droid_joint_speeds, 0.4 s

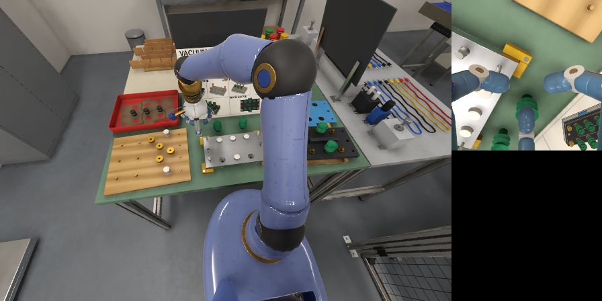R joints 2 27 33 98 -17 61 38, 487 179 89, 0 -1 -100, 100 -3 0, 38, tips 0 -27 132, 23 13 132, -23 13 133. Torso joints 444. Base. Head -9 57. Camera 9 141 635, 53 -8 -84, -15 -99 0

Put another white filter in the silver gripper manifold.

[-0.62, 0.53, -0.07, -0.87, -0.17, 0.37, 0.35, 0.74, 0.000, 0.000, 0.000, 0.000, 0.000, 0.000, 0.000, 0.000, 0.000, 0.000, 0.000, 0.000, 0.000, 0.00, 0.00]
